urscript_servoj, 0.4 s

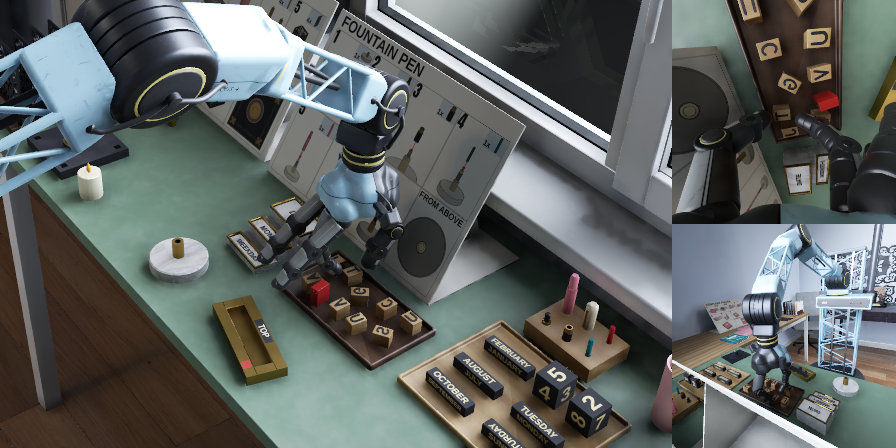R joints 13 65 27 67 -29 57 -148, 896 19 49, -4 1 -100, -97 25 4, 31, tips 0 -29 176, 30 125 156, 0 26 178, -30 125 156. Torso joints 497. Camera 65 -954 1113, 50 61 -62, 79 -61 4
servoj([0.2237, 1.1378, 0.4706, 1.1654, -0.5057, 0.9900, -2.5870])
rq_move(202)
set_thumb([0.000, -0.029, 0.176])
set_index([0.030, 0.125, 0.156])
set_middle([0.000, 0.026, 0.178])
set_ring([-0.030, 0.125, 0.156])
set_torso([0.497])

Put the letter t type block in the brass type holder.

servoj([0.2244, 1.1383, 0.4662, 1.1880, -0.5099, 0.9664, -2.5779])
rq_move(201)
set_index([0.030, 0.125, 0.157])
set_middle([0.000, 0.026, 0.179])
set_ring([-0.030, 0.125, 0.157])
